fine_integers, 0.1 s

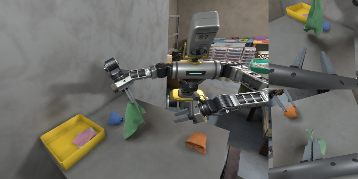R 432 -354 280, 23 48 -85, 90 -43 0, 2. L 434 -129 197, -9 -85 -52, -99 11 0, 40. Base. Camera 982 -187 637, -86 -23 -45, -22 97 -8
43179,-35419,27983,-23377,-14751,-6747,219,43441,-12883,19661,14906,-16718,8442,3993,0,0,0

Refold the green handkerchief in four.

41818,-34505,28882,-23365,-14746,-6752,363,43346,-13366,20661,14321,-17085,8113,3993,0,0,2
